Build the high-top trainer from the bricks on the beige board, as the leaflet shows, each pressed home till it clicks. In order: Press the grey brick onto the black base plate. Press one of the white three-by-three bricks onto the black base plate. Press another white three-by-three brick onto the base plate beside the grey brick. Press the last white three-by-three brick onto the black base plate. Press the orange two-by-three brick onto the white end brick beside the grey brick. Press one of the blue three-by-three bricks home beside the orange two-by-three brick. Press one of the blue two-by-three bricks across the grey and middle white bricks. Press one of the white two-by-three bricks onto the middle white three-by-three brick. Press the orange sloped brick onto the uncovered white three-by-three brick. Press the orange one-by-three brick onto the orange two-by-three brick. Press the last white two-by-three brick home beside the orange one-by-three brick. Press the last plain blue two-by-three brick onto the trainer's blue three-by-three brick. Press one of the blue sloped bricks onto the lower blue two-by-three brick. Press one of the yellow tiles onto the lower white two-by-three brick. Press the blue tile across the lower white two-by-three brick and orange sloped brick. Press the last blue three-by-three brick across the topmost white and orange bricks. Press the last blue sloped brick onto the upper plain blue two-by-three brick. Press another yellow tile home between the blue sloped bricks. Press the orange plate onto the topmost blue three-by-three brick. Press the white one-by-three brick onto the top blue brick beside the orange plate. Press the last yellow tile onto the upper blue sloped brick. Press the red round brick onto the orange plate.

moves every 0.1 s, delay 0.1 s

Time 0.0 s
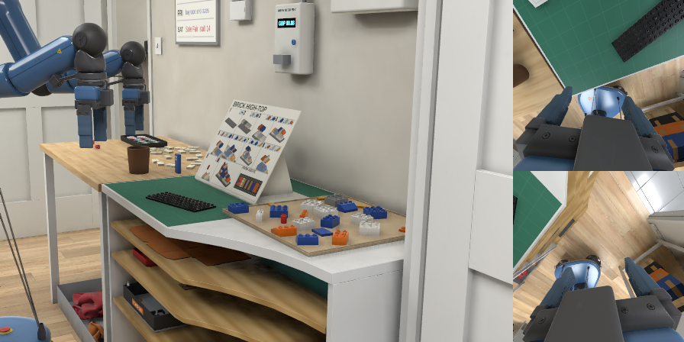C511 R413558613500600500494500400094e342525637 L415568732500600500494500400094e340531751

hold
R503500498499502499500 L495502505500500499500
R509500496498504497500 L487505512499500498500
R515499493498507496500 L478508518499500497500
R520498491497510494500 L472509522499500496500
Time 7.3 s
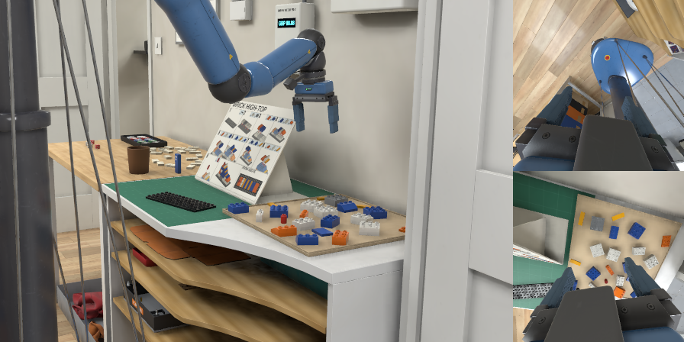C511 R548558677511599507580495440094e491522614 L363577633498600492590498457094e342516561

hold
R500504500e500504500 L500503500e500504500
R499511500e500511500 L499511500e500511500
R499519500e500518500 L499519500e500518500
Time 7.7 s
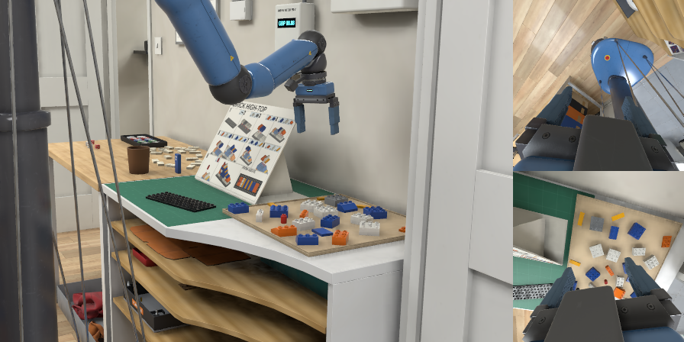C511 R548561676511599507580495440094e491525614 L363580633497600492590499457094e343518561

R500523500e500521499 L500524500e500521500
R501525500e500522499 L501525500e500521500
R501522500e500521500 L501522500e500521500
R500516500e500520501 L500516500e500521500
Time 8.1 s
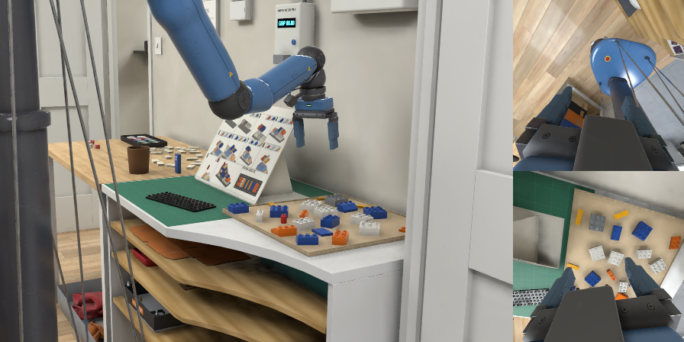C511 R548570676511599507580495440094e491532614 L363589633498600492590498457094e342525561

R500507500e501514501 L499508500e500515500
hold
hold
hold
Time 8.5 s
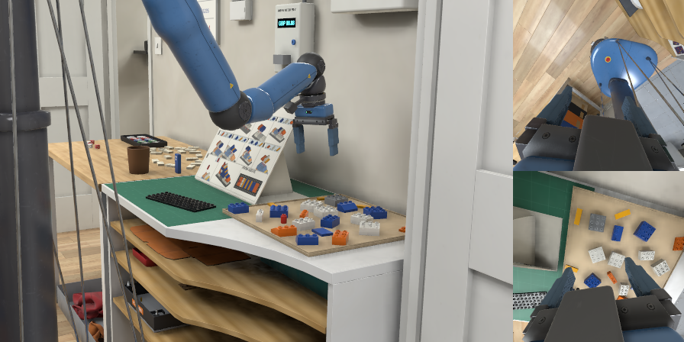C511 R548573676511599507580495440094e492537614 L363592633497600492590499457094e343531561

hold
R503506503501502499500
R508513507502505498500
R516523512504509496500
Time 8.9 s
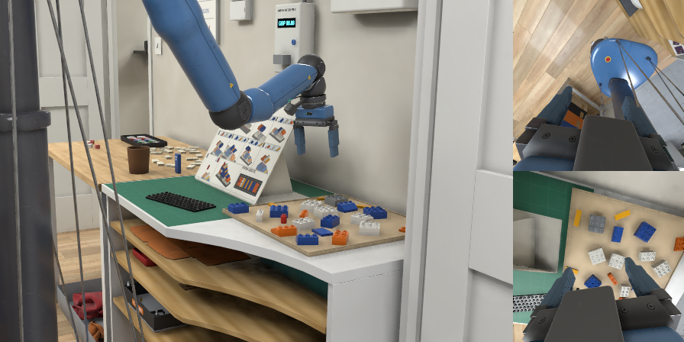C511 R549575677512599508579495438094e492537614 L363592633498600492590499457094e343531561

R523532517507512494500
R528539521509515493500
R530542523510516493466
R525538519509513494500
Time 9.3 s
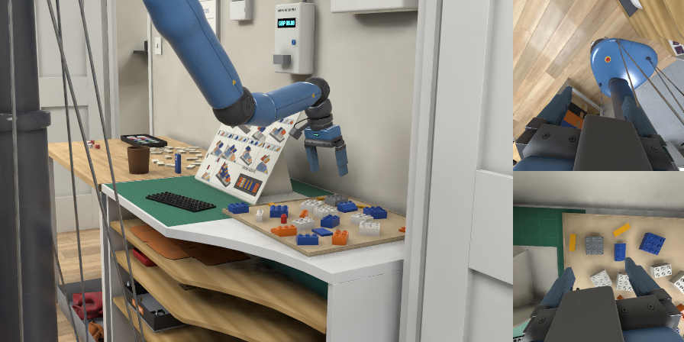C511 R559590685522596514565496424094e493535616 L363592633498600492590499457094e343531561

R518531513507510495500
R510520508504506496500
R504511504502502498500
R502504501
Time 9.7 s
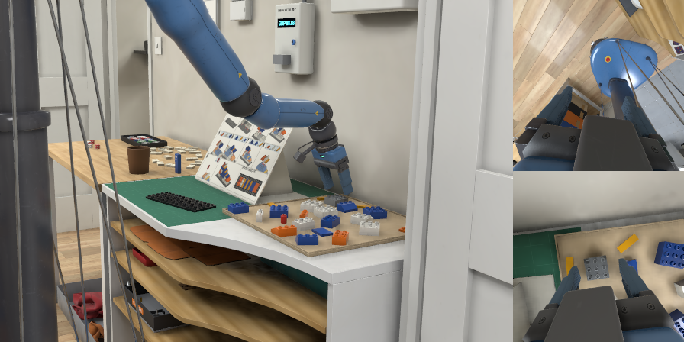C511 R566602691530594519555499416066e497531620 L363592633498600492590499457094e343531561

hold
hold
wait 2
R499501501500501500500
R498502502
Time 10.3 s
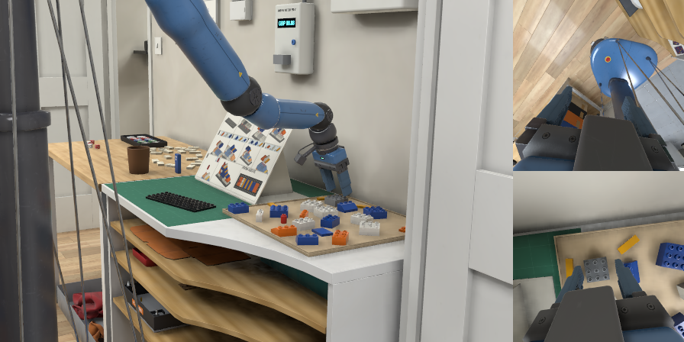C511 R566603691530593519554500416060e497530621 L363592633498600492590499457094e343531561

R497506503
R497511502501500500500
R498512501
R500510500
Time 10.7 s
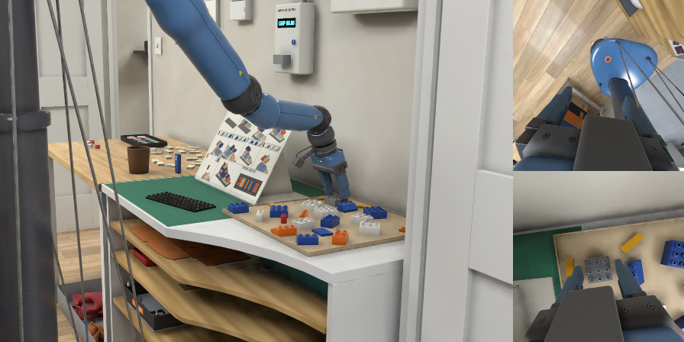C511 R565607692530593520554500416060e498529622 L363592633498600492590499457094e343531561

R500505500
hold
hold
R500500500500500500460
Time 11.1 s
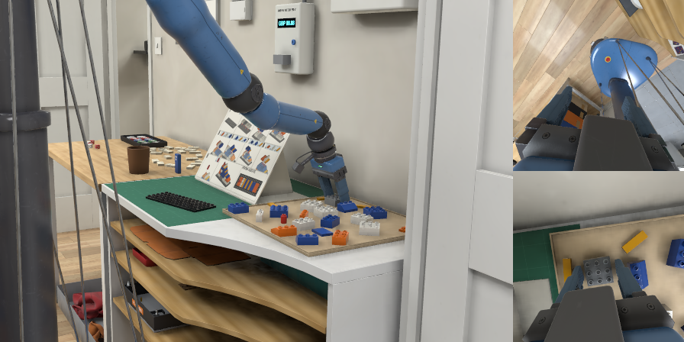C511 R565609692530593520554500416060e498528622 L363592633498600492590499457094e343531561

R500500500500500500460
R500499500500500500460
hold
R500500500500500500460
R500500500500500500490
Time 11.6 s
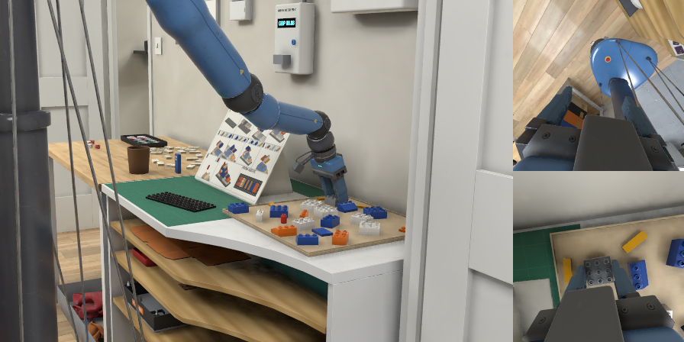C511 R565609692530593520554500416046e498528622 L363592633498600492590499457094e343531561

R500500500500500500490
R500498500500500500490
R500494500
R500488500
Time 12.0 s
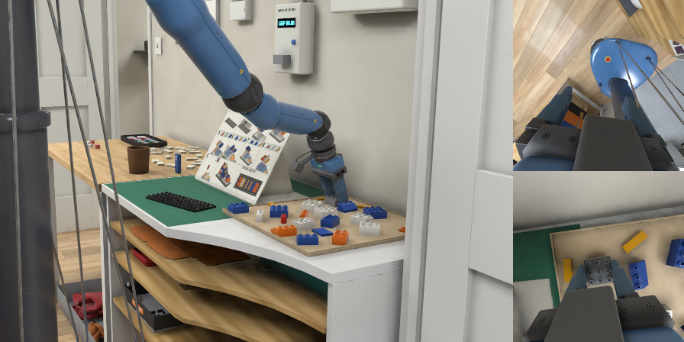C511 R565608692530593520554500416046e498529622 L363592633498600492590499457094e343531561

R500483500
R500481500
R500482500
R500487500
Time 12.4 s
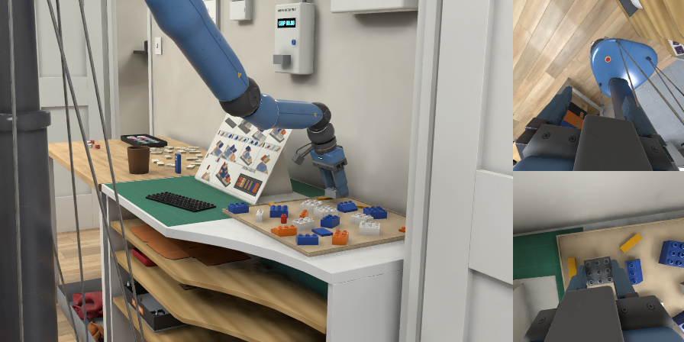C511 R565601692530593520554501416046e496531620 L363592633498600492590499457094e343531561

R500492500
R500496500
hold
hold
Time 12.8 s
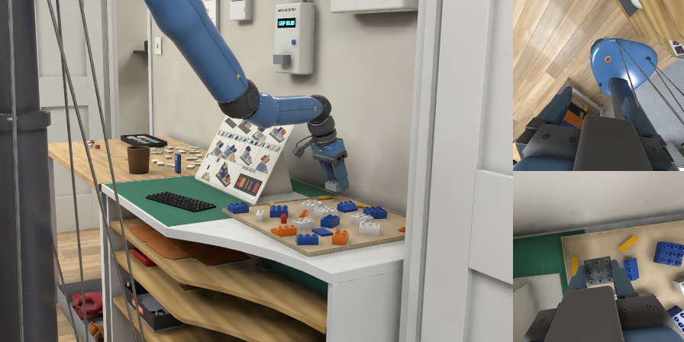C511 R565598692530593520554500416046e496532620 L363592633498600492590499457094e343531561

R493500499499497500500
R484500497497493500500
R470500494495487500500
R457499491493481500500
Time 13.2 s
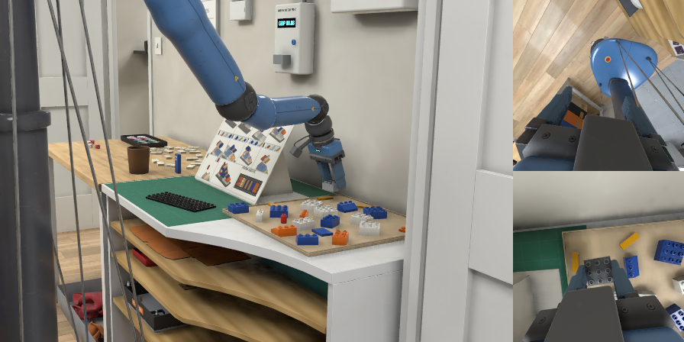C511 R560598691529594519560498420046e491536617 L363592633497600492590499457094e343531561

R445500489492476501500
R438500488491473501500
R435500487491472501500
R434500487492471502500
